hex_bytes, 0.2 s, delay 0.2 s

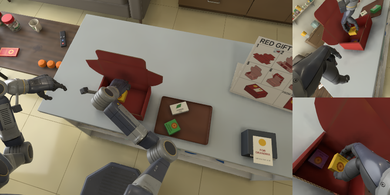R -171 863 391, 1 100 0, 26 0 97, 54, tips 15 12 124, 21 81 126, 4 81 125, -13 81 122, -28 77 109. L -440 799 369, 13 99 7, -86 15 -49, 41, tips 15 -8 124, 15 -85 125, 7 -44 74, -10 -40 66, -21 -39 59. Base. Camera 952, -4 92 39, 100 4 0

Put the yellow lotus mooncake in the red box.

7FE8008DA80080080098E800800800800800800800800800800800800800800800800800800800800800921800800800800800800800800800800800800800800800800800800
